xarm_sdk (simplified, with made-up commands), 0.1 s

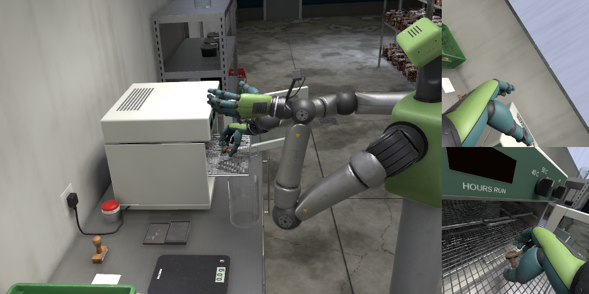R 676 209 1070, 35 34 -87, 92 -29 26, 54, tips 15 10 125, 21 80 126, 4 79 125, -12 78 122, -27 76 109. L 462 408 1398, 98 -11 17, -11 -99 -2, 96, tips 15 12 123, 21 -106 124, 4 -106 125, -13 -107 122, -28 -104 102. Camera -343 1248 1776, 64 -63 -43, -72 -69 -6
right.set_servo_cartesian([676.5, 208.9, 1069.6, 163.6, -24.6, 79.4])
right.set_gripper_position(479)
right.move_thumb(15.4, 10.3, 124.7)
right.move_index(20.9, 80.0, 125.6)
right.move_middle(4.2, 78.7, 125.4)
right.move_ring(-12.4, 78.4, 121.7)
right.move_little(-27.2, 76.3, 109.2)
left.set_servo_cartesian([462.4, 408.2, 1397.7, -7.2, -79.9, -179.1])
left.set_gripper_position(850)
left.move_thumb(15.0, 11.9, 123.1)
left.move_index(21.1, -105.6, 124.2)
left.move_middle(4.0, -106.2, 125.3)
left.move_ring(-12.6, -106.9, 121.5)
left.move_little(-28.2, -104.4, 102.2)

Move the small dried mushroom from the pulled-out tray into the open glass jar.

right.set_servo_cartesian([677.2, 210.9, 1064.9, 163.6, -24.6, 79.4])
right.set_gripper_position(409)
right.move_thumb(15.3, 14.2, 124.7)
right.move_index(20.9, 75.0, 125.6)
right.move_middle(4.2, 73.7, 125.4)
right.move_ring(-12.4, 73.5, 121.7)
right.move_little(-27.2, 71.4, 109.1)
left.set_servo_cartesian([462.5, 408.2, 1397.6, -7.3, -79.9, -179.1])
